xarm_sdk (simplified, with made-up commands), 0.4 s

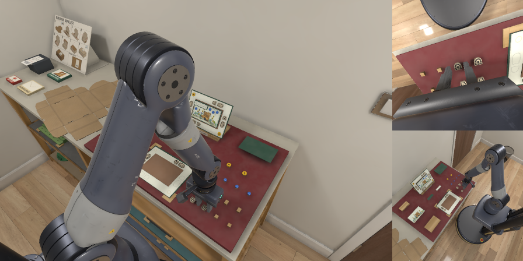R 383 -76 48, 0 -1 -100, -1 100 -1, 31. Base. Camera 61 -285 764, 58 43 -69, 59 -81 -1
arm.set_servo_cartesian([383.3, -75.7, 47.9, -179.6, 0.0, -179.6])
arm.set_gripper_position(240)
base.move(0.0, 0.0, 0.0)

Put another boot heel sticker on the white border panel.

arm.set_servo_cartesian([383.5, -76.1, 39.6, -179.6, 0.1, -179.9])
base.move(0.0, 0.2, 0.0)
